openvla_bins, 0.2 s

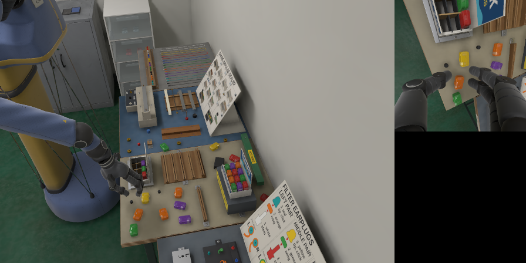R -271 246 1384, 38 70 60, 92 -23 -31, 36, tips 0 -30 177, 15 29 178, -15 29 178. Base. Camera 1188, -3 -74 -67

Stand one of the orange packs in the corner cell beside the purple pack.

137 145 123 117 92 140 61 128 128 128 128 128 128 128 128 128 128 128 128
